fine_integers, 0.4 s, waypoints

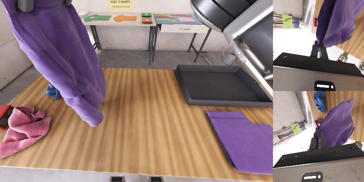R 497 196 483, 2 67 -74, -2 -74 -67, 5. L 355 202 495, 3 67 -74, -3 -74 -67, 7. Base. Head 0 48. Camera 119 0 519, 67 0 -74, 0 -100 0
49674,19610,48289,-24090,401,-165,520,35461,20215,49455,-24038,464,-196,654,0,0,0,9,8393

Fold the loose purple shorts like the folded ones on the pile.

49670,19594,48323,-24081,389,-178,422,35439,20195,49502,-24024,443,-210,521,-10,0,0,9,8393
